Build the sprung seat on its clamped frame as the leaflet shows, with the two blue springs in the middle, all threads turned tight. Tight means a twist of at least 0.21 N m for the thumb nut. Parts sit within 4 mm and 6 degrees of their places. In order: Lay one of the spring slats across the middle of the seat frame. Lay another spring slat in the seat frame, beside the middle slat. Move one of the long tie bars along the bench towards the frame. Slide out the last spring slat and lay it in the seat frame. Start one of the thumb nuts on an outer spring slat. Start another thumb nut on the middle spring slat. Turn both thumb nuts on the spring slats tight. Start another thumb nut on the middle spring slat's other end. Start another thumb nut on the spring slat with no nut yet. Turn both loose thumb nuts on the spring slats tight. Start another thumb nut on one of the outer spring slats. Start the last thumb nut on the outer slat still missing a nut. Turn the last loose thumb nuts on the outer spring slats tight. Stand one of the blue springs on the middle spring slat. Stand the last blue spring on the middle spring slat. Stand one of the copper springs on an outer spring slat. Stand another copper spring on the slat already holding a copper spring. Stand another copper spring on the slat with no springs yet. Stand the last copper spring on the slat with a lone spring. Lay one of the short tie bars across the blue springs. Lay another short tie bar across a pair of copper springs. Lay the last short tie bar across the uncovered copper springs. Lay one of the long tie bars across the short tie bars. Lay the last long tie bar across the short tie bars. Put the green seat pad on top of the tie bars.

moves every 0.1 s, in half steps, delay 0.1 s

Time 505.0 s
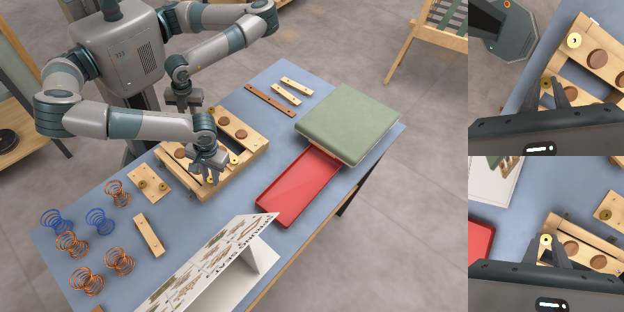C555 R473712373500600500411500545041e391621368 L449712436500600500600500491041e517632485

R499498502500500500500
R499498502500492500500 L499498502500492500500
R499498502500452500500 L499498502500452500500e498486503
R499498502500406500500 L499498502500406500500
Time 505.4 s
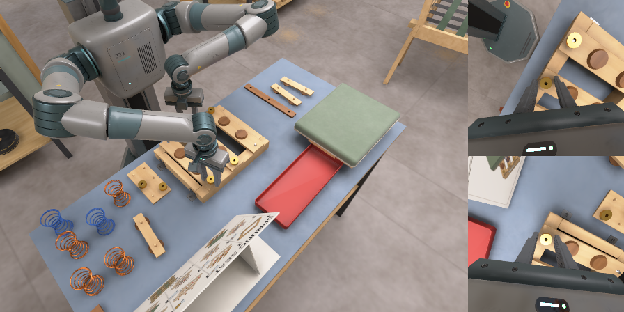C555 R473712373500600500410500543041e391621368 L449712436500600500600500493041e517631485

R499498502500370500500 L499498502498370499500
R499498502500354500500e500534486 L499498502498352499500e489466505
R499500502500348500500 L499498502500346500500
R499498502500344500500 L499498502500344500500e487460505
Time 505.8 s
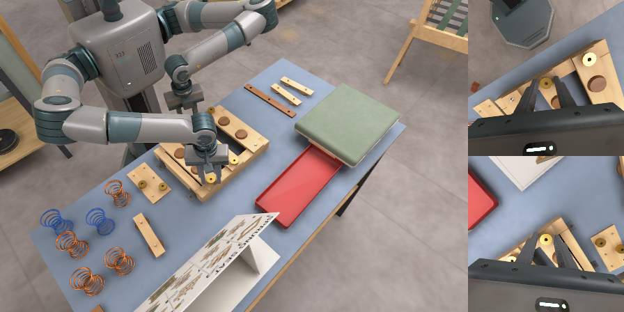C555 R473712373500600500403500477041e390626365 L449712436500600500582500557041e515626486

R498498503500344500500 L499498502500344500500
R499498502500344500500 L500498503500344500500e484458506
R499498502500344500500 L499498502500344500500
R499500502500344500500e503528492 L499498502500344500500e480458503
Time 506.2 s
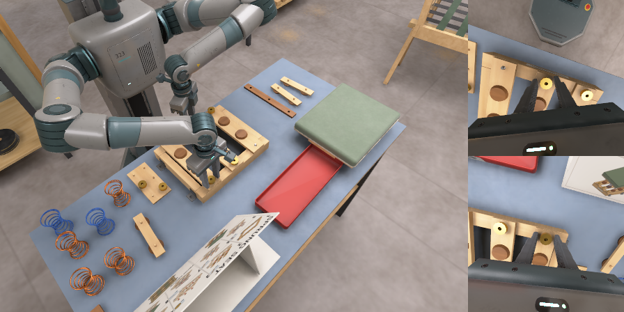C555 R473712373500600500453500412041e389631363 L450712436500600500510500599041e512619486

R500498503500344500500 L499498502500344500500
R499498502500344500500 L499498502500344500500e476454503
R499498502500344500500 L499498502500344500500
R499498502500344500500 L500498503500344500500e472454502
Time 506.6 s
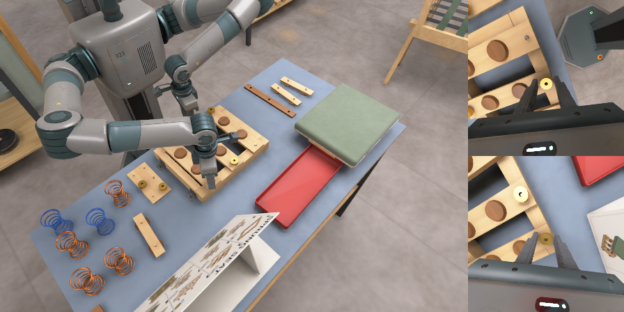C555 R473712373500600500536500407041e389635362 L449712436500600500432500573041e508611487

R498500503500344500500 L499498502500344500500
R499498502500344500500 L499498502500344500500e463448501
R499498504500344500500 L499498502500344500500
R499498502500344500500e504518498 L500498503500344500500e453444501
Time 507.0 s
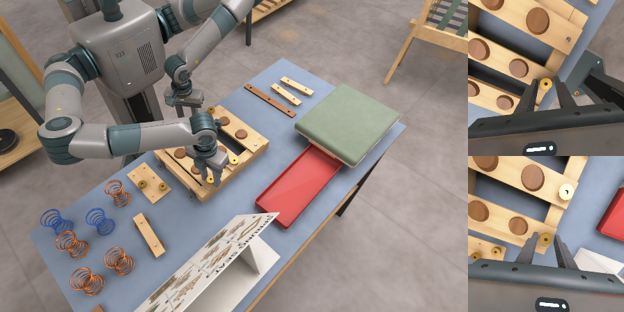C555 R473712373500600500594500467041e389639361 L449712436500600500400500496041e502603487

R499498502500344500500 L500498503500344500500
R499498502500344500500 L500498503500344500500e444442500
R499498502500344500500 L499498502500344500500
R499498502500352500500 L499498502498352499500
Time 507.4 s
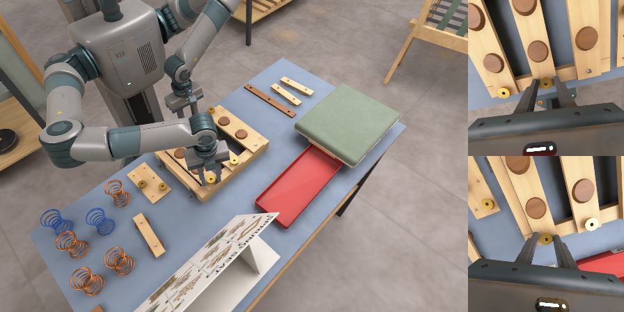C555 R473712373500600500587500549041e389641360 L450712436500600500438500422041e493593487

R499498502498392499500 L499498502498392499500
R499498502498438499473 L500498503498438499473
hold
hold
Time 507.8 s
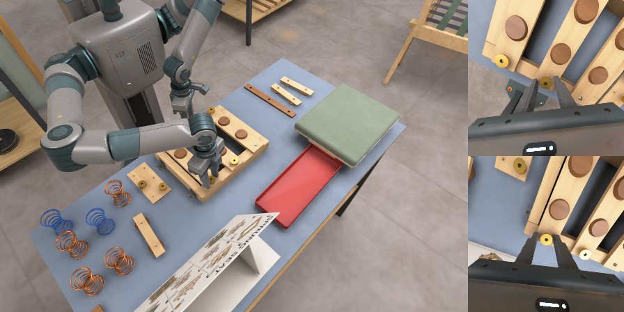C555 R472712373500600500547500588041e388643360 L449712436501600500490500401041e487588487

hold
hold
hold
R499498502
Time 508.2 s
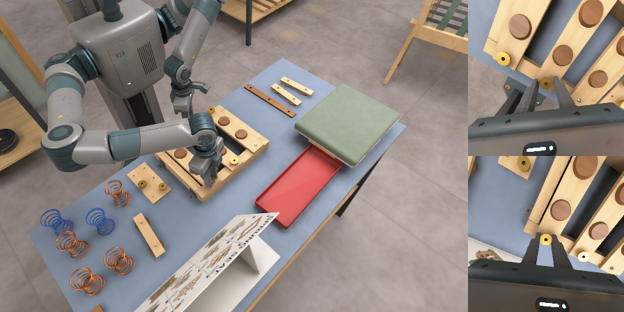C555 R473712373500600500545500589027e388643360 L450712436500600500491500400027e487588487

hold
R499498502499508502500 L499498502500508500500
R499498502500546500500 L499498502500546500500e527522500
R499498502500590500500e507488505 L499498502500592500500
R499498502500626500500 L499498502500628500500
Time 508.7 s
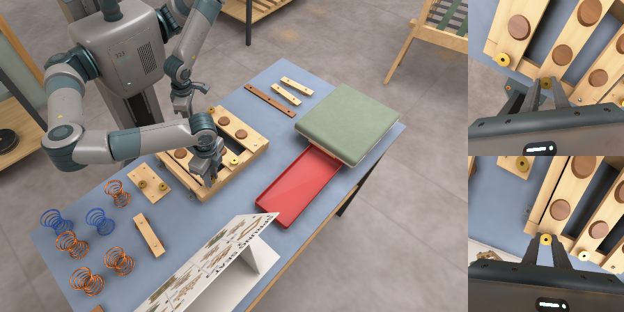C555 R473712373500600500555500583027e388643360 L450712436500600500480500402027e490590487

R499498502500644500500 L499498502500644500500e566564500
R499498502500650500500 L499498502500650500500
R499498502500652500500 L499498502500652500500e557564499
R499498502500652500500 L499498502500652500500
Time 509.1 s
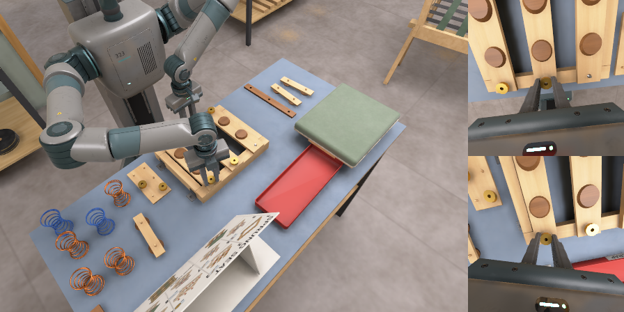C555 R473712373500600500598500521027e388640361 L450712436500600500417500444027e500600487

R499498502500652500500e505482506 L499498502500652500500e546560498
R499498502500652500500 L499498502500652500500
R499498502500652500500 L499498502500650500500e537556497
R499498502500654500500 L499498502500652500500
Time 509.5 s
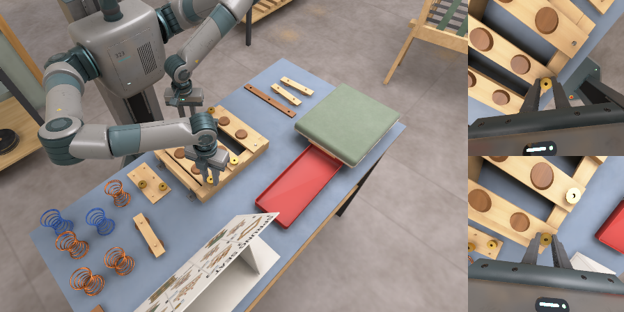C555 R473712373500600500582500442027e389637362 L449712436500600500403500524027e507609487

R499498502500656500500 L499498502501654498500e531552495
R499498502500658500500 L499498502501658498500
R499498502500658500500e505476511 L499498502500660500500e525550496
R499498502498660499500 L499498502498660499500
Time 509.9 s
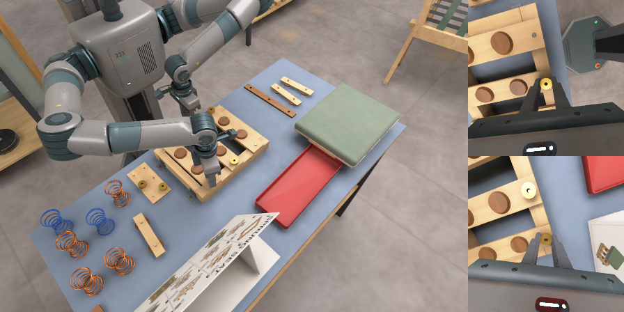C555 R473712373499600500510500400027e389633363 L449712436500600500454500589027e511617486

R499498502498660499500 L499498502498660499500
R499498502498660499500 L500498500498660499500e520546497
R499498502498660499500 L500498500500660500500
R499498502498660499500e508470516 L500498500500660500500e517540497
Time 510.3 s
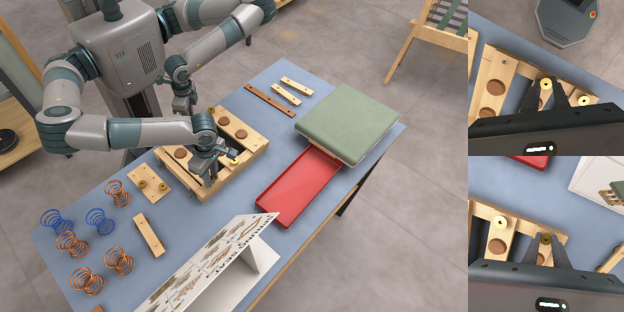C555 R473712373500600500430500429027e389629364 L449712436500600500539500592027e514624486

R499498502498660499500 L500498500500658500500
R499498502498658499500 L500498500500658500500e514538498
R499498502500658500500 L500498500500660500500
R499498502500634500500 L500498500500634500500
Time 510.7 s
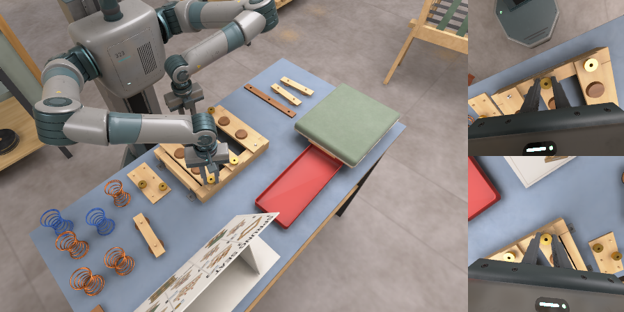C555 R473713373500600500400500508027e390623367 L449713436500600500596500530027e516630485

R499498502500588500500 L500498500500588500500
R499498502500542500514 L500498500500542500514
hold
hold
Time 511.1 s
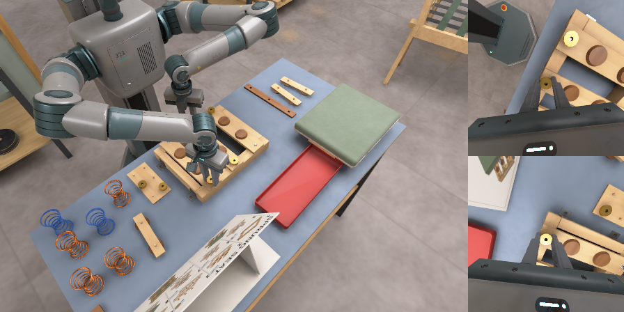C555 R473713373500600500415500553041e391621368 L450712436500600500598500481040e517633485

hold
R499498502500476500500 L498500503500474500500e499492502
R499498502500430500500 L498500503500430500500
R499498502500386500500 L498498503500386500500e492472504
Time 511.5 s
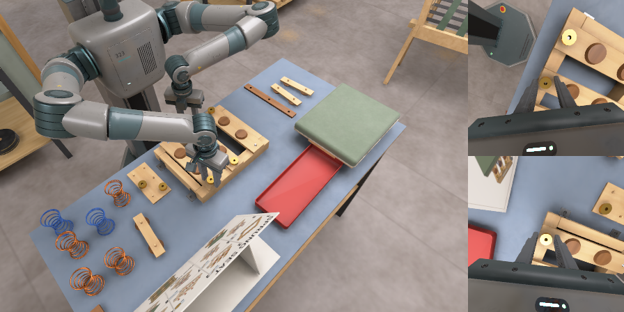C555 R473713373500600500413500549041e391622367 L450713436500600500599500487041e517632485

R499498502500358500500e499532487 L497498500500358500500
R499498502498348499500 L497498500498348499500
R499498502498346499500 L499498502498344499500
R498498503500344500500 L499498502498344499500e489464505
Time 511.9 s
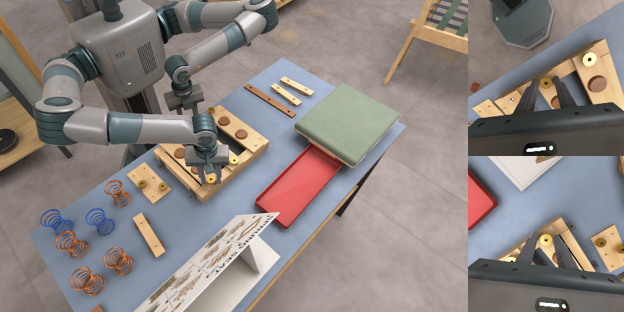C555 R473713373500600500403500477041e390627365 L449713436500600500582500557041e515626485

R498498503500344500500 L500498503499344502500
R499498502500344500500 L499498502499344502500e484460506
R499498502500344500500 L499498502499344502500
R499498502500344500500e503526492 L499498502500344500500e479456502
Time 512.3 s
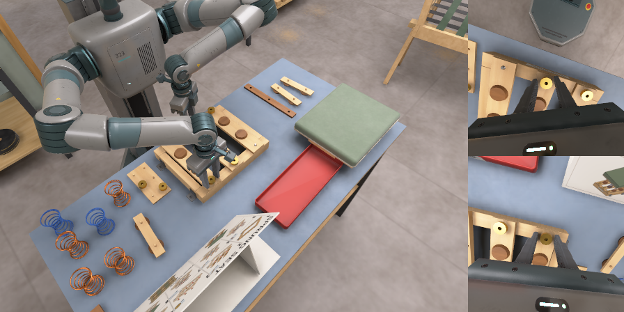C555 R473713373500600500454500411041e389632363 L449713436500600500510500599041e513620486

R499498502500344500500 L499498502500344500500
R499498502500344500500 L499498502500344500500e476456500
R499498502500344500500 L500498503502344501500e473452503
R499498502500344500500 L500498503500344500500
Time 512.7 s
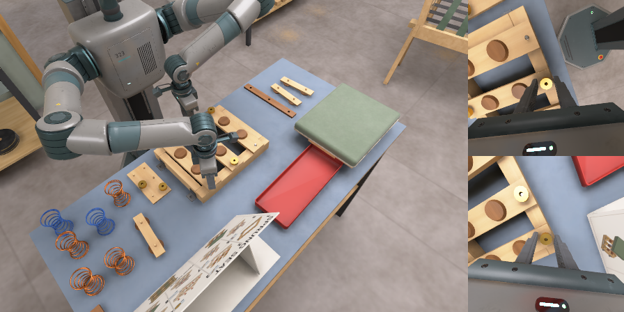C555 R473712373500600500537500407041e389635362 L449713436500600500432500573041e509612487

R499498502500344500500 L499498502500344500500
R499498502500344500500 L499498502500344500500e467452501
R499498502500344500500 L499498502499344502500
R499498502500344500500e506518499 L499498502499344502500e459446503
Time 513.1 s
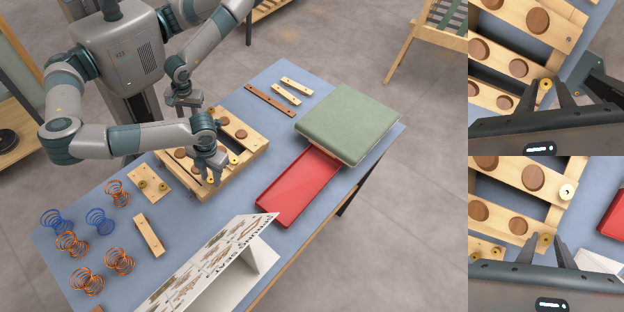C555 R473713373500600500594500467041e388639361 L449713436500600500400500496041e503604487

R500498503500344500500 L498498503500344500500
R500498503500344500500 L499498502500344500500e445444498
R499498502498344499500 L499498502500344500500
R499498502498370499500 L500498503500370500500
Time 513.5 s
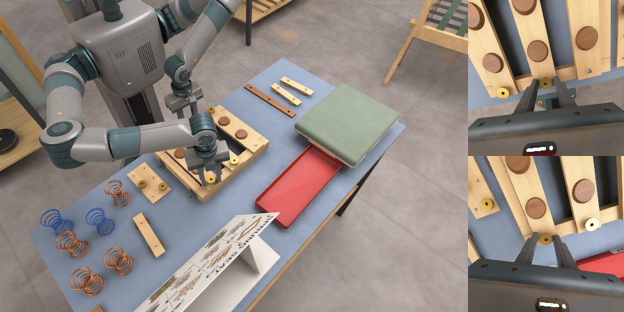C555 R473713373500600500587500550041e389642360 L449713436500600500438500422041e494594487

R499498502498416499500 L500498503500416500500
R498498503499458502473 L500498503500460500473
hold
R500498503
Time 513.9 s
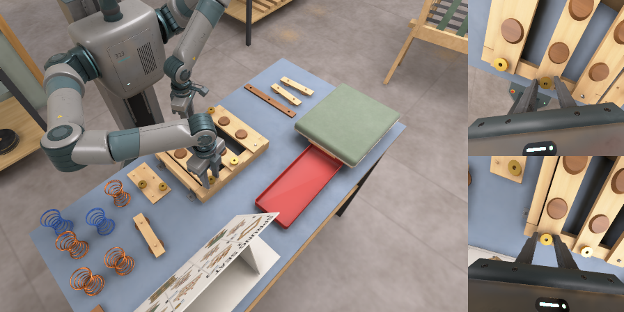C555 R473712373500600500555500584028e388643360 L450713436500600500480501402027e490591487

hold
hold
hold
R499498502500548500500e505492503 L499498502499546502500e522518501
R499498502500594500500 L499498502499592502500
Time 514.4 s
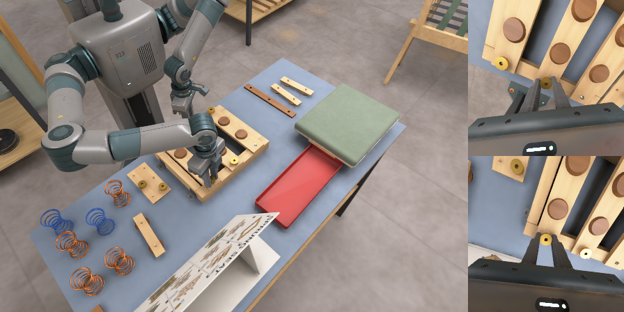C555 R473712373500600500557500582027e389643360 L450713436500600500477500403027e491591487

R499498502500632500500 L499498502499630502500
R499498502500646500500 L499498502499644502500e563562501
R499498502500650500500 L499498502499650502500
R499498502500652500500 L499498502500652500500
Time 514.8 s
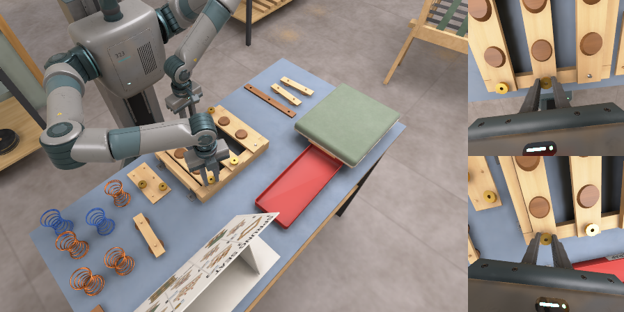C555 R473713373500600500598500521027e388641360 L449713436500600500417500444027e499599487

R499498502500652500500e507482507 L499498502500652500500e549562500
R499498502500652500500 L499498502500652500500
R499498502500652500500 L499498502500652500500e537556499
R499498502500652500500 L499498502500652500500
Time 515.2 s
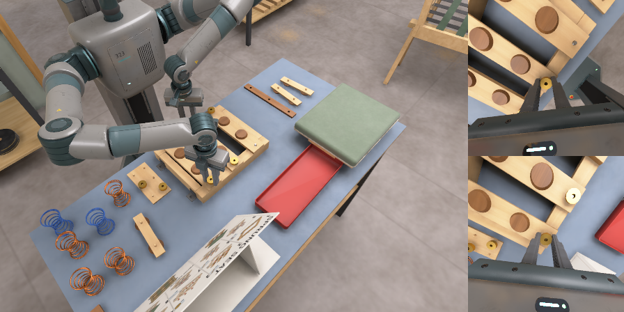C555 R473713373500600500581500442027e389637361 L449713436500600500403500524027e506608487

R499498502500652500500 L499498502500652500500e533552499
R499498502500656500500 L499498502500654500500
R499498502500658500500e506476509 L499498502500656500500e527550497
R499498502500660500500 L499498502500658500500
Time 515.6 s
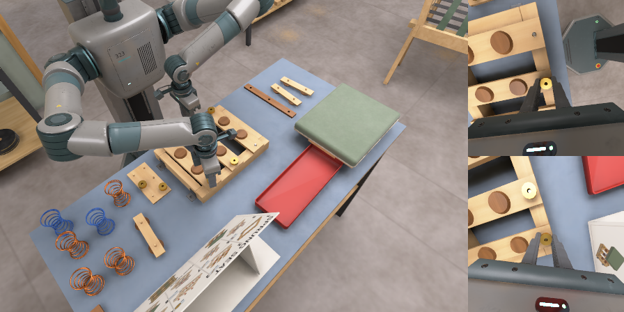C555 R473713373500600500510500401027e389634362 L449713436500600500453500588027e511616487

R499498502500660500500 L499498502500660500500e522548496
R499498502500660500500 L499498502500660500500
R499498502500658500500 L499498502500660500500e517542497
R499498502500658500500 L500498500500660500500
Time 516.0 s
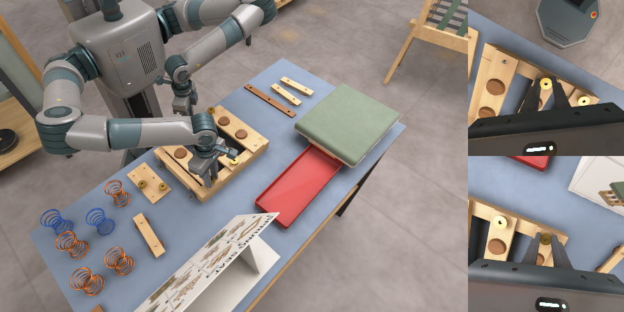C555 R473713373500600500430500428027e389630364 L449713436500600500538500592027e514623486

R499498502500660500500e508470516 L500498500500660500500
R499498502500660500500 L500498500500660500500
R499500502498660499500 L500498500500660500500e511538495
R499500502498660499500 L500498500498660499500
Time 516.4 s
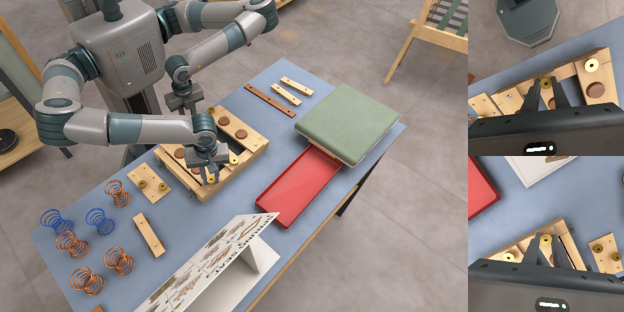C555 R473713373500600500400500507027e390625366 L449713436500600500595500530027e516630485

R499498502498634499500 L500498500498634499500
R499498502500586500500 L500498500498586499500
R499498502500542500514 L500498500498542499514
hold
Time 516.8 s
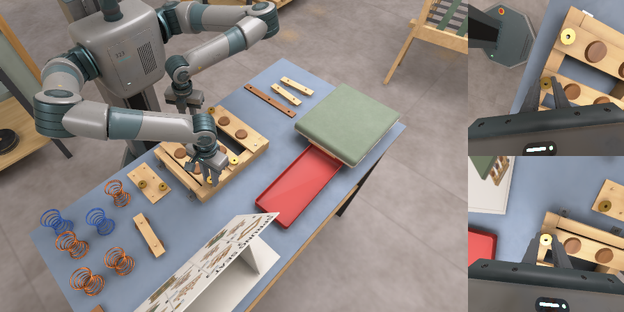C555 R473713373500600500421500561039e391621368 L450713436500600500596500472041e517634485

hold
hold
R498498503498474499500 L498500503500474500500
R498498503498428499500 L498500503500428500500e496484502
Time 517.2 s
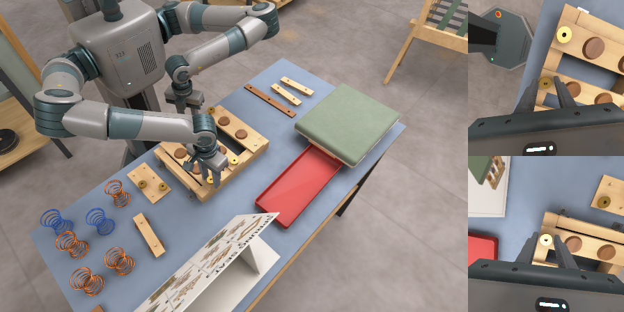C555 R473713373500600500421500561041e391621368 L450713436500600500596500473041e517634485

R499498502500386500500 L498498503500386500500
R499498502500360500500 L499498502500360500500
R500498500500350500500e500534486 L499498502500350500500e490468503
R499500502500346500500 L499498502500344500500
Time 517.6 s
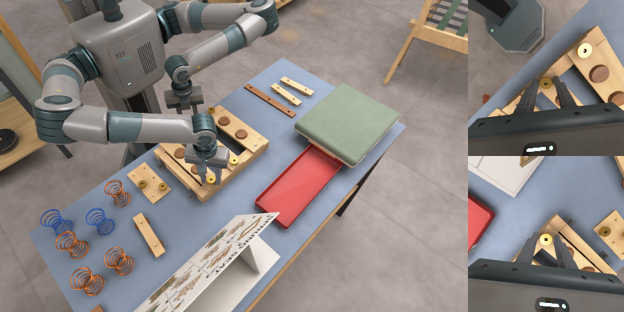C555 R473713373500600500400500498041e390626366 L450713436500600500592500539041e516629485

R499498502500344500500 L499498502500344500500e488462504
R498498503500344500500 L499498502500344500500
R499498502498344499500 L499498502499344502500e487462505
R499498502500344500500 L499498502500344500500
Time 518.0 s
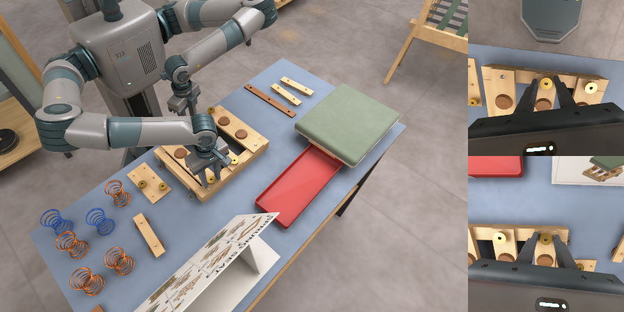C555 R473713373500600500436500423041e389630364 L450713436500600500531500595041e514623486

R499498502500344500500 L499498502500344500500e483460503
R499498502500344500500 L499498502500344500500
R499498502500344500500e502526494 L499498502500344500500e478456504
R499498502500344500500 L499498502500344500500
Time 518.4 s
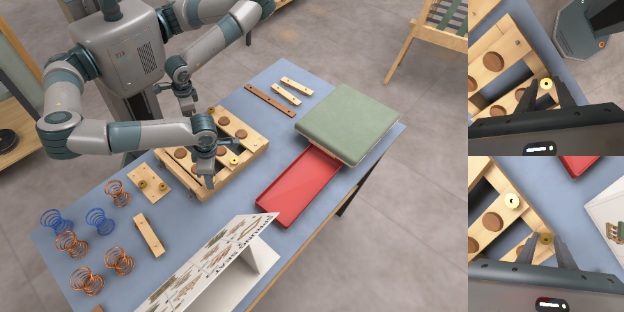C555 R473713373500600500516500401041e389635362 L449713436500600500448500586041e511616486

R499498502500344500500 L499498504500344500500e473452503
R499498502500344500500 L500498503500344500500
R499498502500344500500 L499498502500344500500e469450503
R500498503500344500500 L499498502500344500500
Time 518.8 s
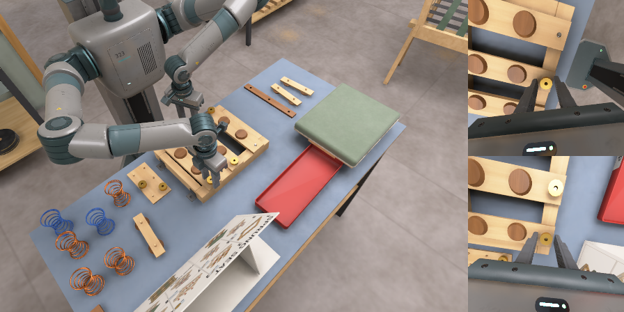C555 R473713373500600500585500448041e389638361 L450713436500600500401500517041e506608487

R499498502500344500500e504518498 L499498502500344500500e460448501
R500498503500344500500 L499498502500344500500
R499498502500344500500 L499498502499344502500e451444500
R499498502500344500500 L499498502497344500500
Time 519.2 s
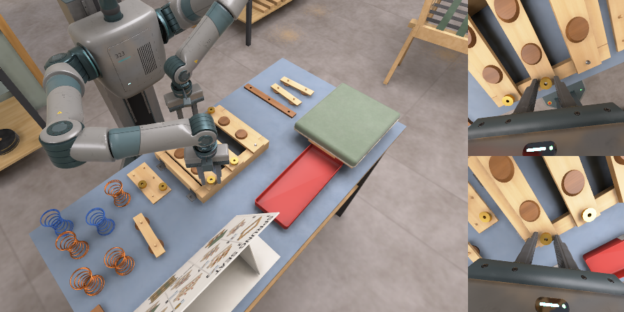C555 R473713373500600500595500530041e389641360 L449713436500600500423500437041e499599487

R499498502500370500500 L500498503498370499500
R498498503498414499500 L500498503500414500500
R498498503498458499473 L500498503500458500473
hold
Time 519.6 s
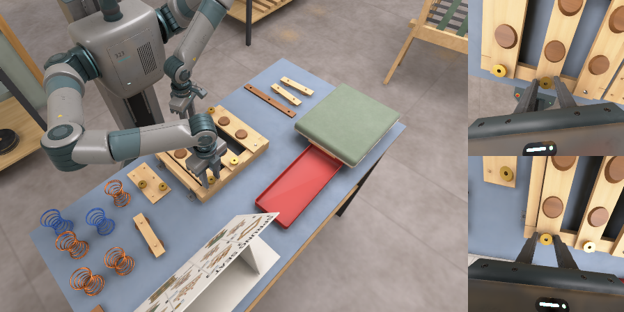C555 R472713373500600500564500577041e388643360 L450713436500600500469500405028e493593487

R500498503
hold
hold
hold
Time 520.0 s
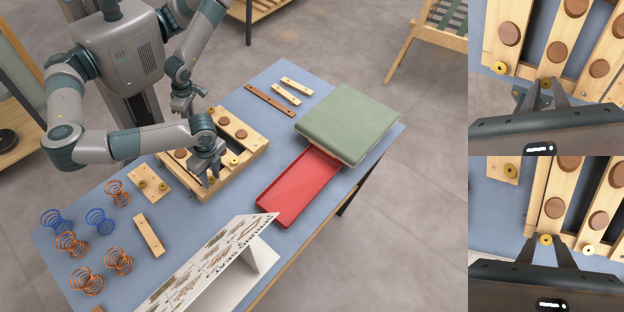C555 R473713373500600500562500578033e388643360 L449713436500600500471500404027e492592487

hold
hold
R499498502500526500500 L499498502500526500500
R499498502500570500500 L499498502500570500500e533532499
R499498502500612500500 L499498502500612500500
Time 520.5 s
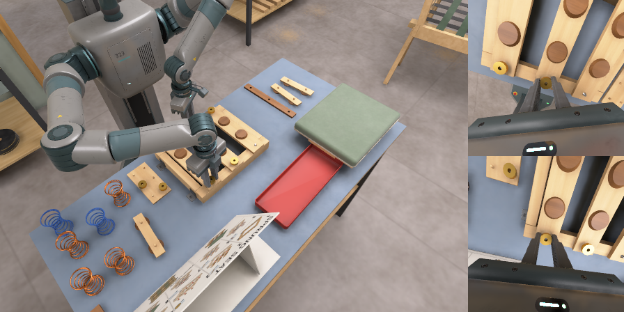C555 R473713373500600500567500574027e388643360 L449713436500600500465500406027e494594487

R499498502500638500500e505484506 L499498502500638500500e554558499
R499498502500648500500 L499498502500648500500
R499498502500652500500 L499498502500652500500e550562499
R499498502500652500500 L499498502500652500500
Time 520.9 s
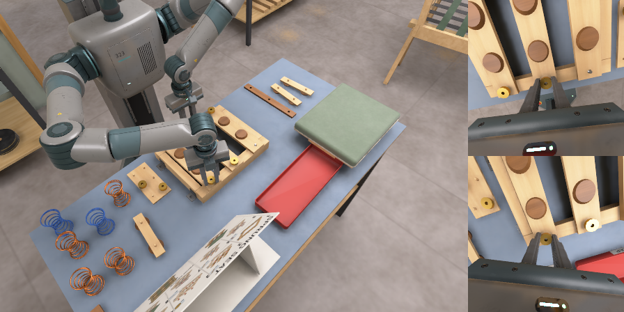C555 R473713373500600500599500511027e388640361 L449713436500600500412500453027e502603487

R499498502500652500500 L499498502500652500500e541560497
R499498502500652500500 L499498502500652500500e536556498
R499498502500652500500e504480508 L499498502500652500500
R499498502500652500500 L499498502500652500500
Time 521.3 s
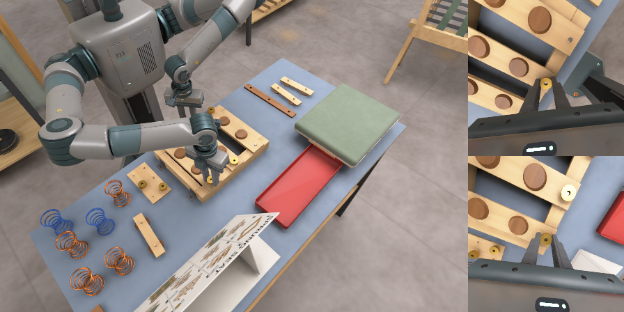C555 R473713373500600500575500434027e389637361 L449713436500600500406500534027e508611487

R499498502500654500500 L499498502500652500500e530552496
R499498502501654498500 L499498502500652500500
R499498502501656498500 L499498502500654500500e522546496
R499500502500656500500 L499498502500658500500
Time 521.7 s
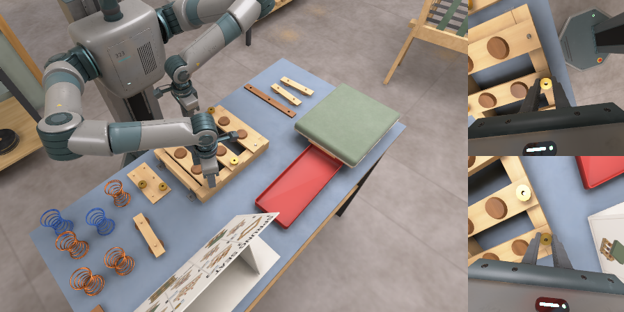C555 R473713373500600500500500400027e389633362 L449713436500600500463500593027e512619486

R499500502500658500500e506476512 L499498502500660500500e518544498
R498500503500660500500 L499498502500660500500
R498500503500660500500 L499498502500660500500e515542496
R498500503500660500500 L500498500500660500500
